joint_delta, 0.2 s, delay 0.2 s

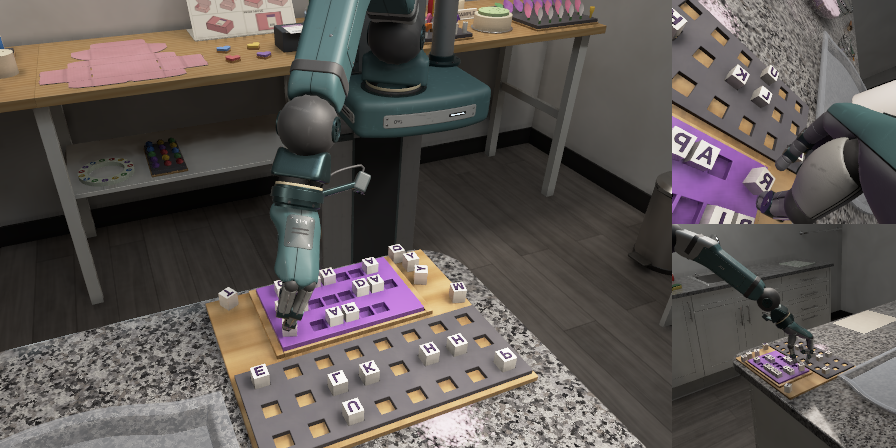R joints 35 41 90 15 -24, 583 -365 64, -16 -19 -97, 96 -27 -10, 15, tips 15 25 125, 15 68 126, 6 43 74. Torso joints 682. Base. Camera 1143 -484 561, -80 26 -54, 31 95 0

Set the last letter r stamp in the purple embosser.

R500514503482500491t500505500i501492500m500500500 B500500500
